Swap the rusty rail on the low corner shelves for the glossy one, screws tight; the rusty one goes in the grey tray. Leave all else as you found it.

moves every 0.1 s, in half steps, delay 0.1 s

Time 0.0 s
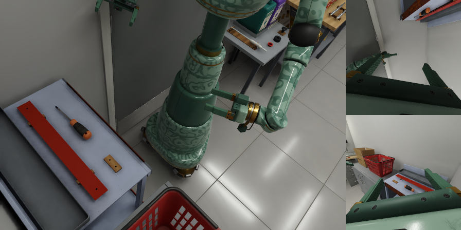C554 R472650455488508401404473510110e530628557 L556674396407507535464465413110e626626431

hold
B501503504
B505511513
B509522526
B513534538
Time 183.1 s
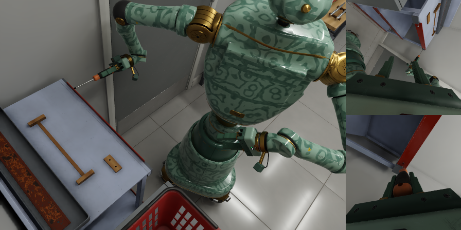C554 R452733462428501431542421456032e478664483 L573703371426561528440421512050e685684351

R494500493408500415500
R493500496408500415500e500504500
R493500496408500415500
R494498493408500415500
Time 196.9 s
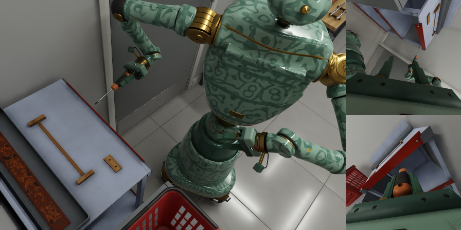C554 R476733450438521424435540565032e476659483 L573704370426561528440421512050e685685351

R574496434570460573500
R574498432567460578500
R571496435562462582500e507536496
R569496436556466584500e510554491
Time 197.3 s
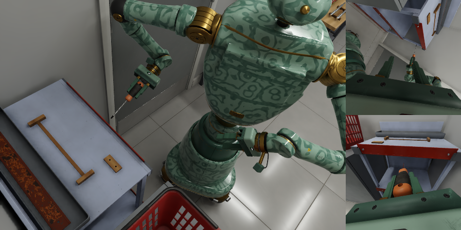C554 R492733437446530422417470546032e476660482 L573704370426561528440421512050e685685351

R568496434553470587500
R566498435550474585500
R564498435547480582500
R564498435545484583500
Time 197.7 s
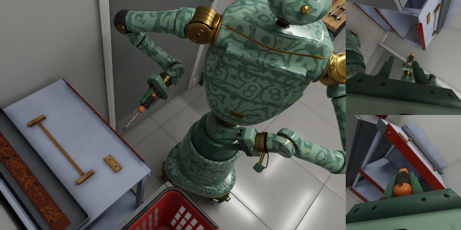C554 R505732423445527421448415508032e480674480 L573704370426561528440421512050e685684351

R567500430544490585500
R572500425543494588500
R572500420541498584500e573604430
R571500423540502578500e573588424
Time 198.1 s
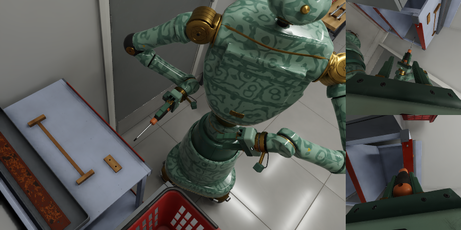C554 R519732409437515424507403476032e491696472 L573704370426561528440421512050e685684351

R557500437530504560500
R538500460520504540500
R518498482510502520500
R505498494
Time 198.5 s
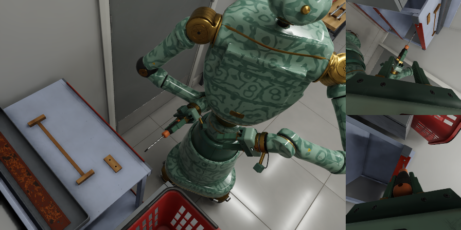C554 R531733396431501427546423455032e504710460 L573704370426561528440421512050e685684351

R500500500
R501500502500500500500
R500500500
R500504492
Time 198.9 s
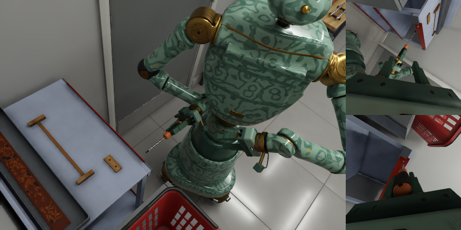C554 R532733395431501428548425454032e505711459 L573704370426561528440421512050e685684351

R497506482
R493504483
R488500487
R487498491
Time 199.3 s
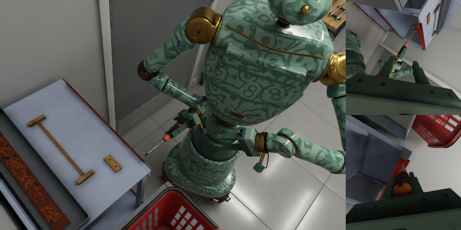C554 R531734392431501428548425454032e505711457 L573704370426561528440421512050e685684351

R490498495
R492498494
R492498494
R493498496
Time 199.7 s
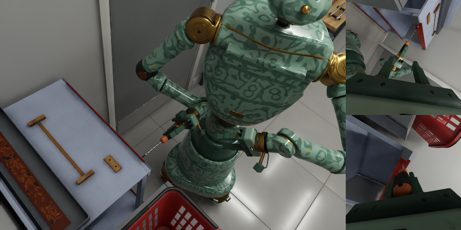C554 R529733390431501428548425454032e503710456 L573704370426561528440421512050e685684351

R493498498
R495498497
R494498493
hold
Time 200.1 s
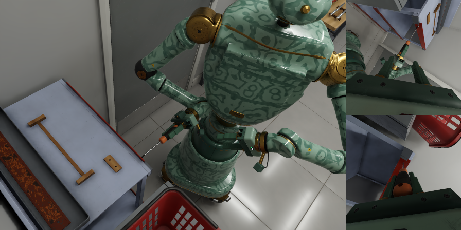C554 R528733390431501427548425454032e502709456 L573703370426561528440421512050e685684351

R494500493501500502500
hold
hold
R494498493482500480500
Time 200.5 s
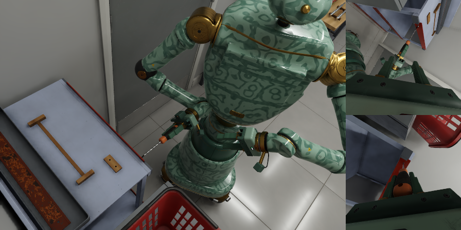C554 R528733390431501427548426454032e502709455 L573703371426561528440421512050e685684351

R491498492460500458500
R491500492437500435500
R491500492422502421500
R491500492414502413500e511504524
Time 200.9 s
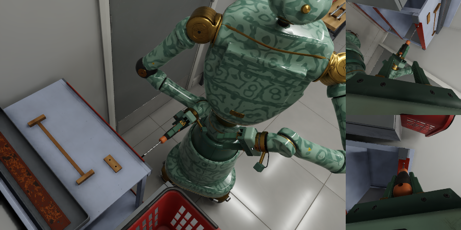C554 R528733390432501427518403482032e503710458 L573703371426561528440421512050e685684351

R491500492413502411500e511504522
R491500492411502412500
R491500490411502412500
R491498490413502411500
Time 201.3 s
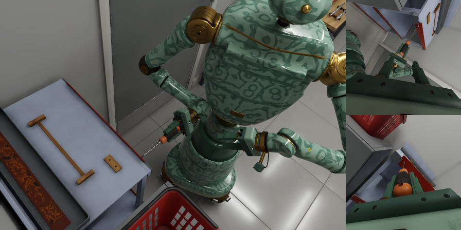C554 R528734390432499427457419541032e506711464 L573703371426561528440421512050e685684351

R491498490413502411500
R491500490413502411500e521508521
R491500490413502411500e520506519
R491498490413502411500e521506521
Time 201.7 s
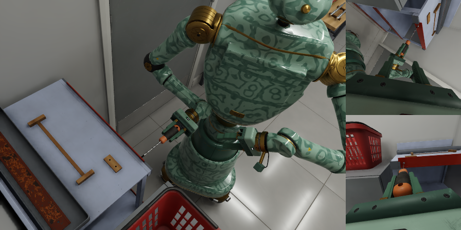C554 R528734390431498428428495569032e511712470 L573703371426561528440421512050e685684351

R491498490413502409500e523506522
R489498491411502412500e523504520
R489498491411502412500e523504520
R489498491411502412500e523504520
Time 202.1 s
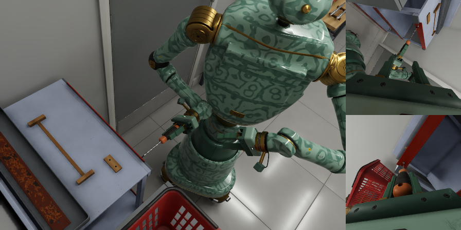C554 R528733390430499429452575546032e516714475 L573703371426561528440421512050e685684351

R489498491411502410500e523504520
R489496491413502411500e520502519
R489496493411500412500e520500519
R489498493411502412500e520500519
